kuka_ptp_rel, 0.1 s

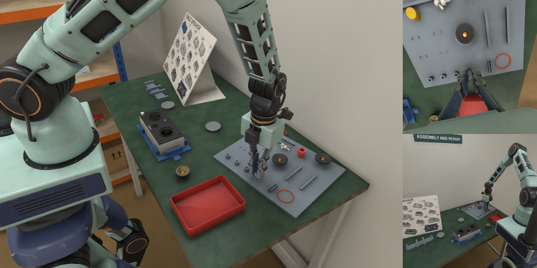R joints 28 50 23 108 -39 30 4, 490 -73 44, 0 -1 -100, 33 -95 1, 11. Torso joints 413. Base. Camera 119 -537 635, 31 72 -62, 91 -42 -3

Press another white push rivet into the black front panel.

PTP_REL {A1 0.24, A2 -0.61, A3 0.39, A4 0.17, A5 0.36, A6 0.48, A7 -0.25}
GRIP(0.0)
